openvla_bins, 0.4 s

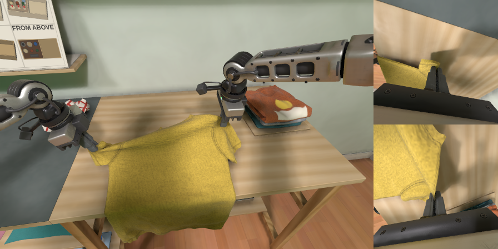R 121 -8 603, -3 61 79, -11 -79 61, 3. L -280 65 545, 27 62 73, -18 -72 67, 3. Base. Head -6 40. Camera 1278, 0 -77 -64

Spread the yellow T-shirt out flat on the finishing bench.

128 128 128 128 128 128 8 128 128 128 128 128 128 9 128 128 128 147 153
